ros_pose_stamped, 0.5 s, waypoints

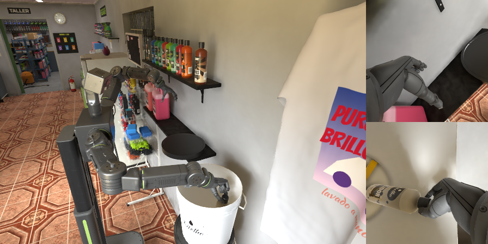R 577 -556 55, 37 -44 -82, 77 64 1, 14, tips 13 21 104, 12 57 105, 6 38 53, -9 36 47, -19 35 42. L 504 211 240, 0 0 -100, -100 0 0, 81, tips 13 10 103, 18 -89 104, 3 -89 105, -11 -90 102, -24 -88 86. Camera 239 -1158 714, 23 88 -42, 97 -26 0
right_pose: {position: {x: 0.5768, y: -0.5556, z: 0.0550}, orientation: {x: 0.406, y: 0.863, z: -0.125, w: 0.274}}
right_gripper: {position: 0.0139}
right_thumb: {thumb_x: 0.0125, thumb_y: 0.0206, thumb_z: 0.1044}
right_index: {index_x: 0.0123, index_y: 0.0566, index_z: 0.1054}
right_middle: {middle_x: 0.0055, middle_y: 0.0377, middle_z: 0.0529}
right_ring: {ring_x: -0.0086, ring_y: 0.0360, ring_z: 0.0466}
right_little: {little_x: -0.0185, little_y: 0.0348, little_z: 0.0423}
left_pose: {position: {x: 0.5043, y: 0.2106, z: 0.2399}, orientation: {x: 0.707, y: -0.707, z: 0.000, w: 0.000}}
left_gripper: {position: 0.0806}
left_thumb: {thumb_x: 0.0126, thumb_y: 0.0103, thumb_z: 0.1033}
left_index: {index_x: 0.0178, index_y: -0.0890, index_z: 0.1043}
left_middle: {middle_x: 0.0033, middle_y: -0.0895, middle_z: 0.1053}
left_ring: {ring_x: -0.0106, ring_y: -0.0901, ring_z: 0.1021}
left_little: {little_x: -0.0236, little_y: -0.0879, little_z: 0.0857}

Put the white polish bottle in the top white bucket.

right_pose: {position: {x: 0.5778, y: -0.5564, z: 0.0567}, orientation: {x: 0.406, y: 0.863, z: -0.125, w: 0.273}}
right_gripper: {position: 0.0000}
right_thumb: {thumb_x: 0.0138, thumb_y: 0.0404, thumb_z: 0.0985}
right_index: {index_x: 0.0159, index_y: 0.0374, index_z: 0.0984}
right_ring: {ring_x: -0.0089, ring_y: 0.0353, ring_z: 0.0472}
right_little: {little_x: -0.0183, little_y: 0.0348, little_z: 0.0422}
left_pose: {position: {x: 0.5051, y: 0.2090, z: 0.2401}, orientation: {x: 0.707, y: -0.707, z: 0.000, w: 0.000}}
